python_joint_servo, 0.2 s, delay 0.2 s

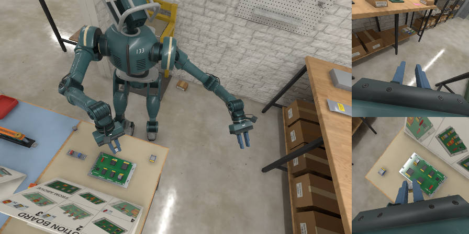R joints 82 3 -56 63 -121 92 13, 613 22 148, 33 23 -92, 59 -81 0, 13. L joints 13 60 17 88 -135 60 13, 527 642 121, 77 33 -55, 40 -92 1, 27. Torso joints 358. Base. Camera 903 196 888, -55 9 -83, -3 99 13
right.servo_j([1.424, 0.059, -0.973, 1.097, -2.113, 1.608, 0.235])
right.gripper.move(0.013)
left.servo_j([0.223, 1.052, 0.299, 1.532, -2.364, 1.054, 0.224])
left.gripper.move(0.027)
torso.move(0.358)
base.move(0.000, 0.000, 0.000)

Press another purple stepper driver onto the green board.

right.servo_j([1.429, 0.026, -1.047, 1.086, -2.294, 1.571, 0.525])
right.gripper.move(0.000)
left.servo_j([0.222, 1.051, 0.300, 1.531, -2.364, 1.052, 0.224])
